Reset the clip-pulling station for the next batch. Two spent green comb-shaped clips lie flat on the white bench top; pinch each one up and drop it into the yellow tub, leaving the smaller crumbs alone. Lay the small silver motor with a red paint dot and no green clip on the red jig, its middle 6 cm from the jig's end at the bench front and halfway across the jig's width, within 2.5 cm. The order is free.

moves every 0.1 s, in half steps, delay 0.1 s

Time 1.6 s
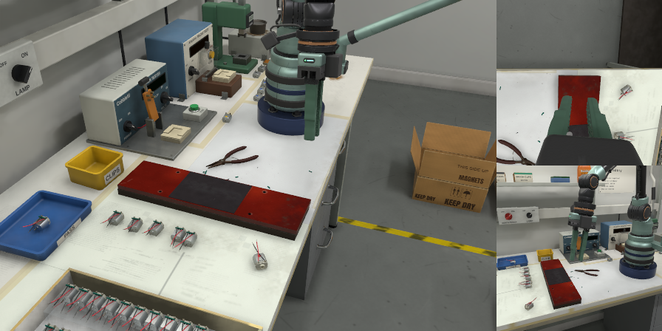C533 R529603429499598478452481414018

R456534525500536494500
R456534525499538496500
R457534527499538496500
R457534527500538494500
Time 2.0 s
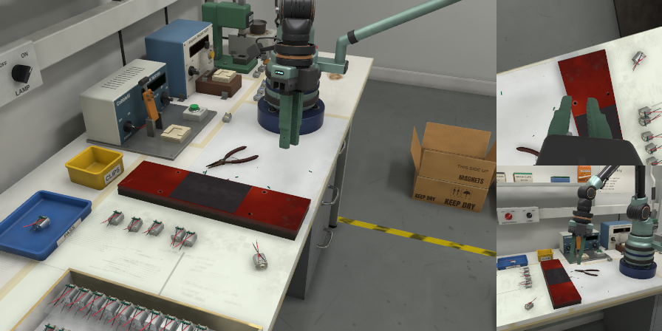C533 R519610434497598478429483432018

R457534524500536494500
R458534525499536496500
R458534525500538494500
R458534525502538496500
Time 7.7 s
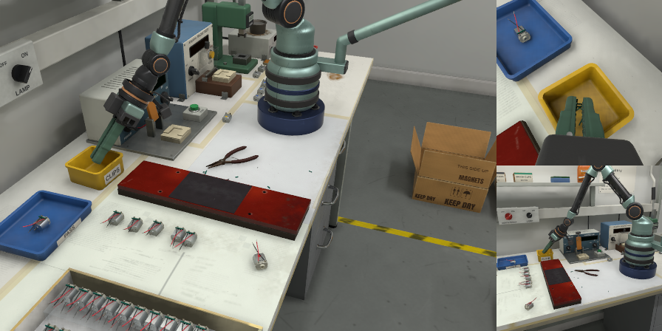C533 R420634457444576466453506588007

R496510501
hold
hold
hold
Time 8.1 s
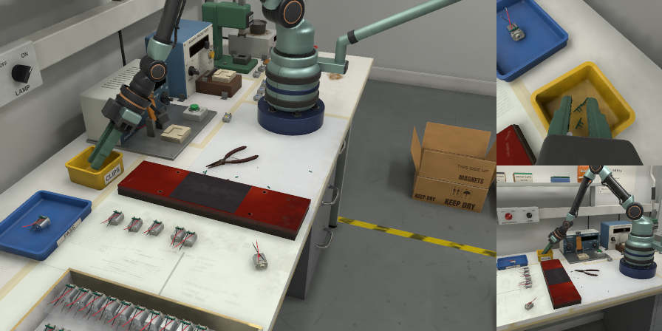C533 R420635457444575466453506588018

hold
hold
hold
R511480501502498499500
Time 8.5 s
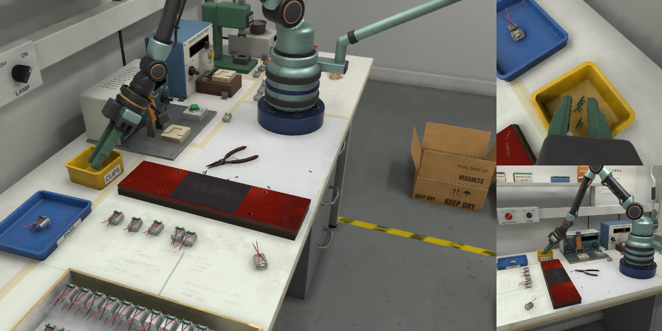C533 R420635457444575466453506588018

R527460501504494499500
R548448501509488495500
R565448502516482491500
R572466504521476490500
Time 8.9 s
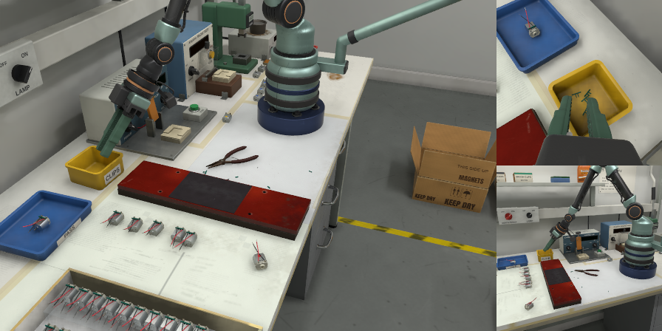C533 R430625458450580467446501584018

R572486504522474489500
R571500505522472489500
R569504504522472489500
R566506503521472487500
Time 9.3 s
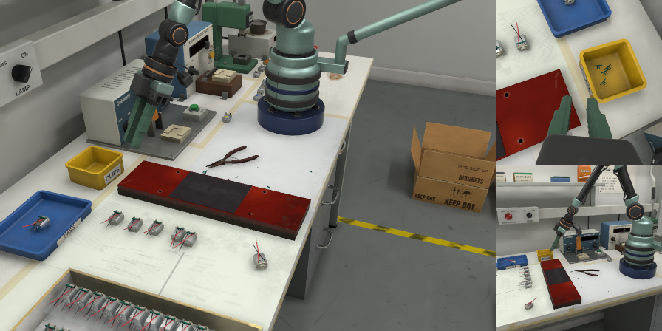C533 R445623459463588471430493571018

R566510503521472487500
R564512503521472487500
R562514505519472486500
R561516503519472486500
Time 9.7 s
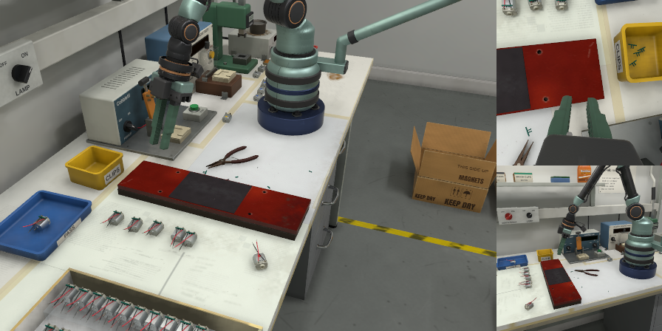C533 R459626460477595479415491553018

R558520503518472487500
R556524504518472487500
R556526504519472486500
R551528504518474484500
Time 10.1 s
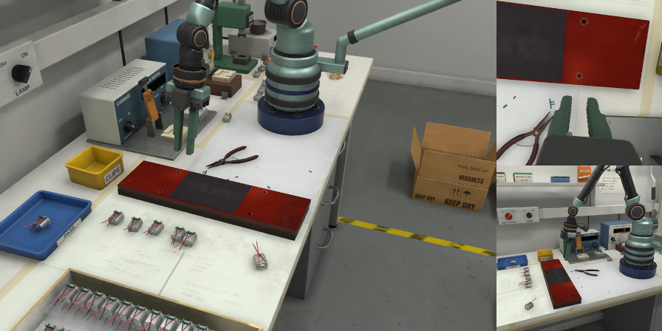C533 R471631462491599490405494532018

R544526502517478486500
R535522501512482490500
R523516502509488492500
R511508501505494496500
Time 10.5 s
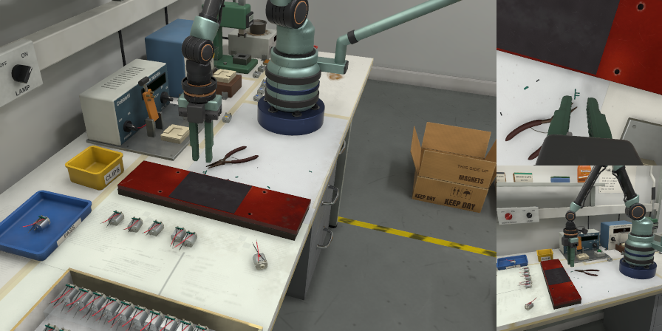C533 R479636462500600500402500518018

hold
R500500500
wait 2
R497506500500506500500
R497514500500510500500
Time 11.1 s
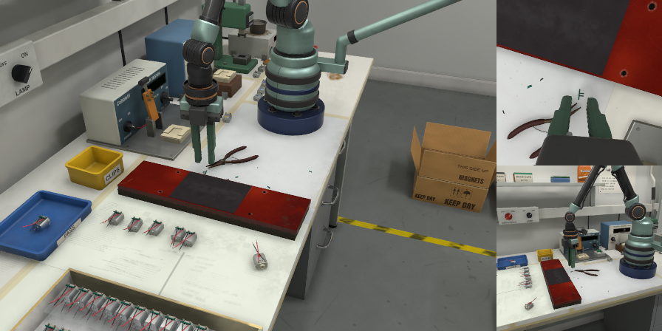C533 R479636462500600500402500518018

R499524498500508500500
R499530498500506500500
R500526500
R499518498500500500497
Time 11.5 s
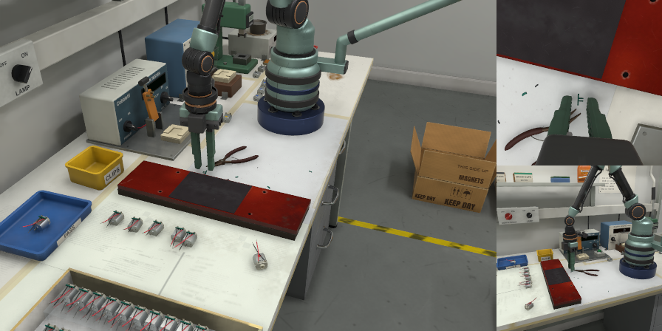C533 R479642462500600500403500524018

R499510498500500500496
R500504500
R500502500500500500497
hold
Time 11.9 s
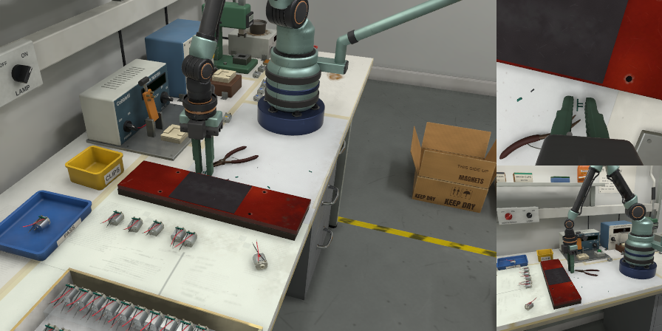C533 R479644462500600500403500524011

R500502500500500500497
hold
hold
hold
R501476502495500504500
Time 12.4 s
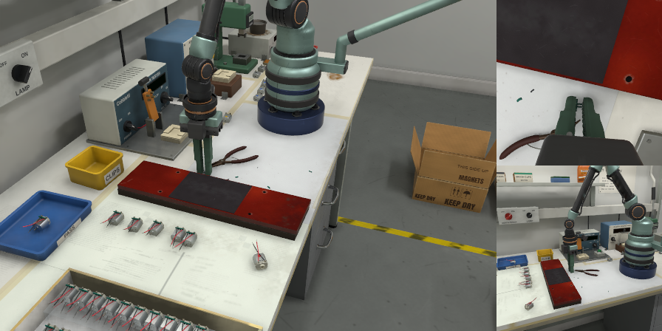C533 R479644462500600500403500524007

R498450501491504508500
R482438497485510513500
R465436496480516517500
R449446496479520518500
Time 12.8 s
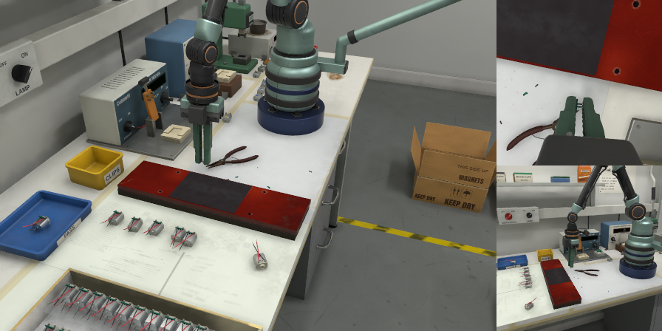C533 R476633461492599491404495529007

R441464496479520518500
R434478494477522520500
R429486495477524520500
R426490498477524520500
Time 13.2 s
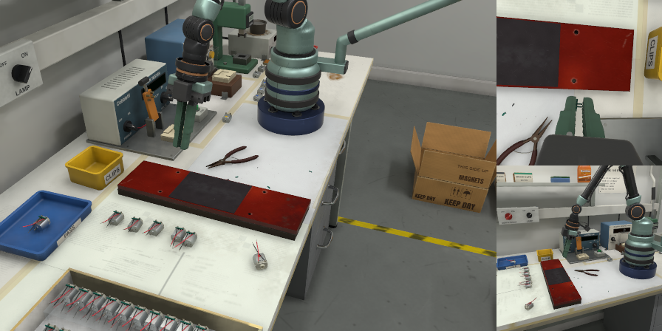C533 R463625460476594477412489546007

R425494496477524520500
R425494496478524517500
R426494498478526514500
R429494498478530508500
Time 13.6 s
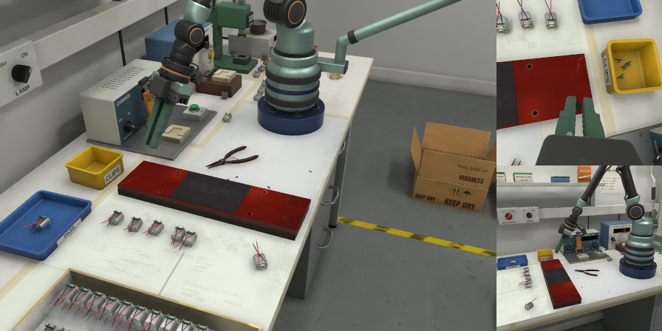C533 R447624459459585467424487563007

R434494497478530506500
R434500497479530503500
R435512498479530500500
R436532500483526499500
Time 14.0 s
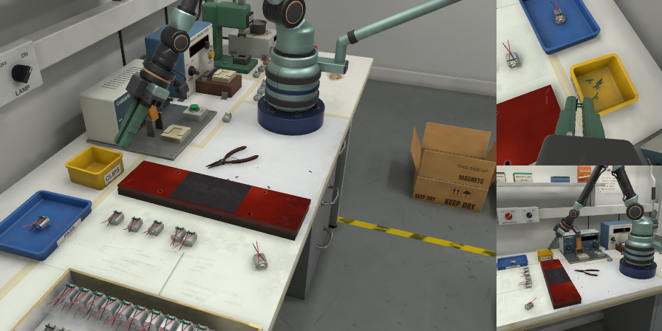C533 R432623458448578465441497581007

R439548500486522499500
R455548500492514499500
R473540502497508500511
R487524503
